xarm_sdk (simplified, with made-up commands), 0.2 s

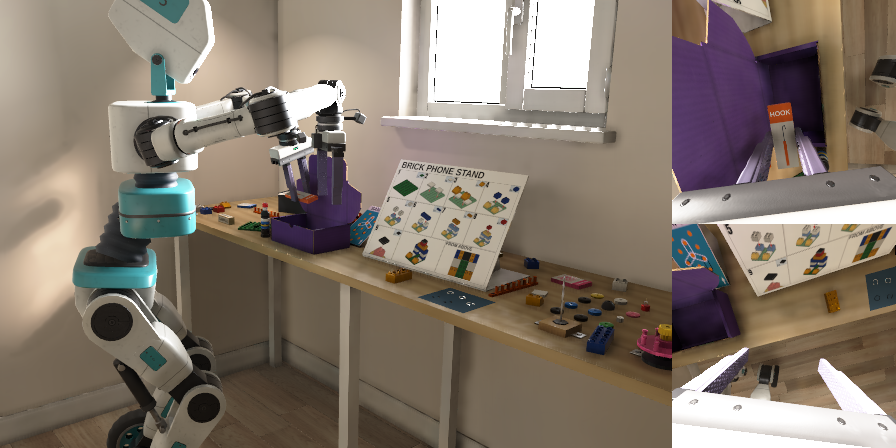R 466 -208 198, 0 0 -100, 0 -100 0, 128. L 465 116 146, 23 13 -96, -89 -38 -26, 39. Base. Camera 28 -1780 480, 27 94 -21, 96 -28 1
right.set_servo_cartesian([465.6, -208.1, 198.4, 180.0, 0.0, 0.0])
right.set_gripper_position(850)
left.set_servo_cartesian([465.5, 115.9, 145.9, -164.8, 1.8, -66.4])
left.set_gripper_position(257)
base.move(0.0, 0.0, 0.0)

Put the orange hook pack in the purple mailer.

right.set_servo_cartesian([465.6, -208.0, 198.7, 180.0, 0.0, 0.0])
left.set_servo_cartesian([482.5, 96.0, 124.6, -163.2, -0.1, -66.4])
left.set_gripper_position(239)
base.move(-0.2, 0.0, 0.0)
